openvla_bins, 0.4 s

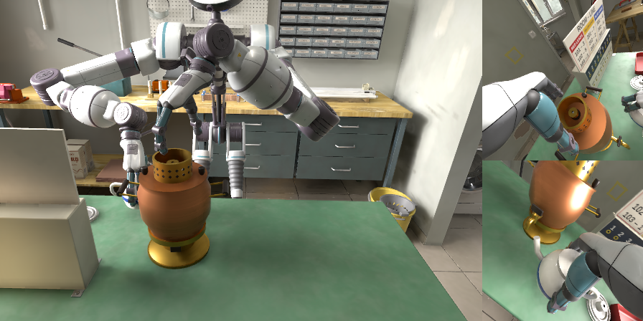R -341 99 1098, -3 90 43, 15 43 -89, 112, tips 21 -7 154, 30 126 154, 5 125 155. L -158 -61 834, -2 89 45, 58 -35 73, 114, tips 22 10 153, 30 -121 156, 6 -127 154. Base. Camera 1482, 2 -90 -43

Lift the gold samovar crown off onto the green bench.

127 140 135 128 130 127 209 128 128 128 128 128 128 128 128 128 113 138 127 128 131 131 246 128 128 128 128 128 128 128 128 128 128 128 128
